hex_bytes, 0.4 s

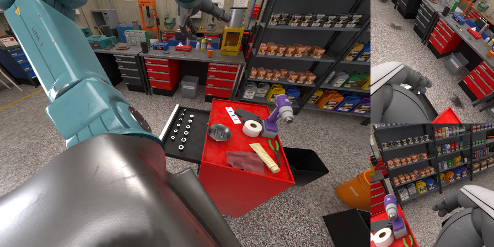R 448 205 76, -34 64 69, 89 -3 46, 96, tips 15 -12 123, 21 106 124, 4 106 125. L 68 50 461, 73 45 51, 67 -37 -64, 96, tips 15 12 123, 21 -106 124, 4 -106 125. Camera 598, 0 70 72, 100 0 0

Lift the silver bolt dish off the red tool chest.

88181078A80080080000080080080080080080080080080089F84C7A9800800800000800800800800800800800800800
